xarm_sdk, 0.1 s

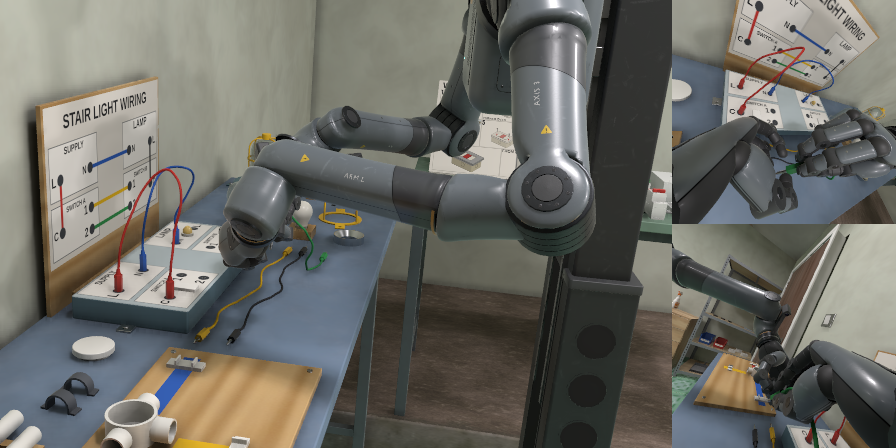R 401 130 1016, 0 63 -77, 38 71 59, 1, tips 18 36 123, 24 55 124, 6 53 124, -13 42 57. L 406 151 989, -39 -83 -40, -87 19 45, 11, tips 18 -27 108, 26 -66 109, 6 -44 74, -13 -40 66. Base. Camera 193 1232 1366, 10 -95 -30, -99 -12 6
right.set_servo_cartesian([401.1, 129.7, 1016.2, 142.9, -14.0, 162.3])
right.set_gripper_position(13)
right.move_thumb(17.5, 36.0, 123.0)
right.move_index(24.2, 55.2, 124.4)
right.move_middle(5.6, 52.8, 124.4)
right.move_ring(-13.5, 42.0, 56.8)
left.set_servo_cartesian([405.8, 151.4, 988.8, 131.7, -52.5, -60.4])
left.set_gripper_position(101)
left.move_thumb(17.6, -26.8, 108.2)
left.move_index(25.6, -65.6, 109.4)
left.move_middle(5.6, -43.7, 74.3)
left.move_ring(-13.1, -40.2, 66.4)
base.move(0.0, 0.0, 0.0)

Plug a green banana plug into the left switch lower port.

right.set_servo_cartesian([404.0, 128.6, 1015.5, 143.4, -13.8, 162.1])
right.set_gripper_position(0)
right.move_thumb(18.1, 46.4, 118.9)
right.move_index(24.2, 49.8, 122.3)
right.move_middle(5.6, 46.4, 121.3)
right.move_ring(-13.2, 41.2, 57.2)
left.set_servo_cartesian([406.9, 171.0, 984.9, 131.7, -52.5, -60.4])
left.set_gripper_position(100)
left.move_thumb(17.7, -26.8, 108.2)
left.move_index(25.9, -66.3, 109.4)
left.move_middle(5.6, -43.7, 74.2)
left.move_ring(-13.2, -40.2, 66.6)
